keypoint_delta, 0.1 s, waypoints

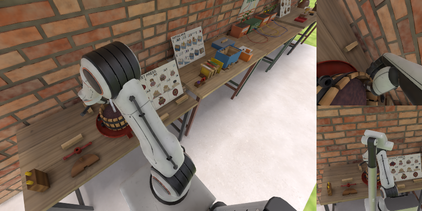R -345 701 612, 33 88 33, -70 0 72, 7, tips 22 53 176, 34 82 178, 9 80 178, -14 61 79, -31 59 72. Base. Camera 862, 0 77 63, 100 0 0

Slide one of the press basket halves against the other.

R499499500496500504505500495t497524491i497485494m498489495r500500499l501500500 B501500500
